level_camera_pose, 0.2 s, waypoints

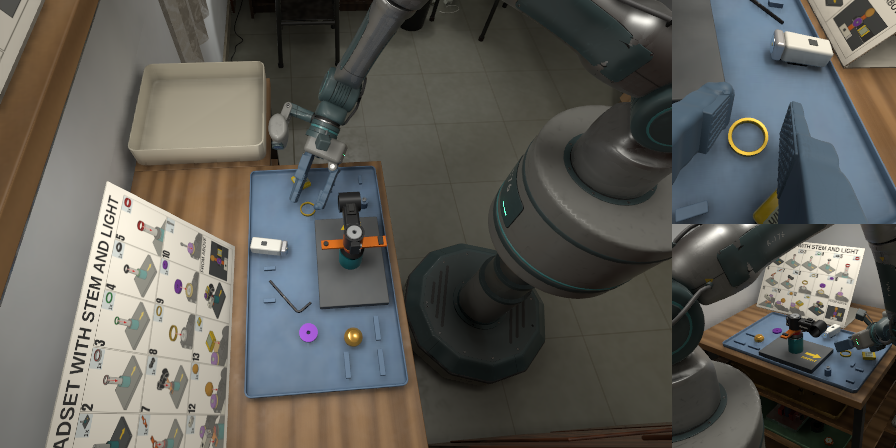R -60 756 478, -36 57 -74, -92 -8 38, 41. Camera 801, 3 88 48, 100 -3 0
R485689370464557426408492538041

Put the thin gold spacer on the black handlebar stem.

R486692369
